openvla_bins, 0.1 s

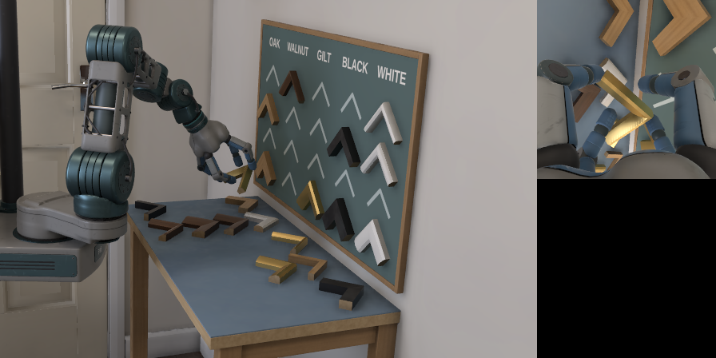R -87 -22 1932, 54 70 47, 81 -29 -51, 84, tips 0 -51 157, 33 0 154, 0 53 158, -32 0 154. Base. Camera 641, 5 -96 -27

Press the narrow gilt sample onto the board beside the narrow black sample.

139 122 117 133 133 115 111 128 128 128 128 128 128 128 128 128 128 128 128 128 128 128
